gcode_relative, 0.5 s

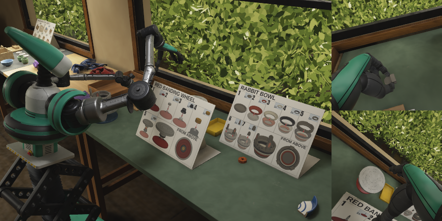R 581 -290 1153, 1 0 -100, 99 -12 1, 96, tips 15 -22 117, 21 117 119, 4 116 119, -13 117 115, -29 114 95. L 717 14 840, 4 -47 -88, -100 4 -7, 8, tips 16 -30 125, 16 -63 126, 6 -44 67, -10 -40 59, -21 -40 53. Base. Camera -593 -1348 1713, 65 61 -45, 66 -75 -6

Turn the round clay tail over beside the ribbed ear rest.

T2 G91 G1 X-1.1 Y-1.0 Z3.8 A16.0 B-5.6 C-9.8 S0.0
T2 M100 (ring) 0.4 -1.1 0.5
